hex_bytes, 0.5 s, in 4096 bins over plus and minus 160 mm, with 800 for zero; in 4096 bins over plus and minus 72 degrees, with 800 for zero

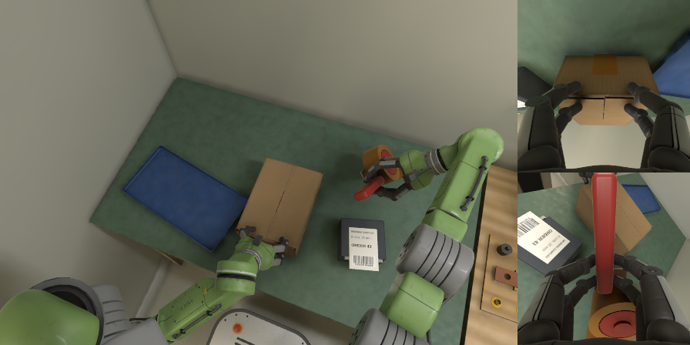R 249 862 366, -71 71 -1, -42 -41 81, 15, tips 18 -14 146, 18 17 146, -18 17 146, -18 -15 146. L -43 932 236, 20 84 51, -93 0 36, 66, tips 19 41 147, 18 -41 147, -18 -42 146, -18 41 146. Base. Camera 1901, -6 90 43, 100 6 0

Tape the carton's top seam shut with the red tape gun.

B1ADBF9425E09D39BDFEC8008008008008008008008008008008008008017FF7FB80080080079F800800800800800800800800800800800800800800800
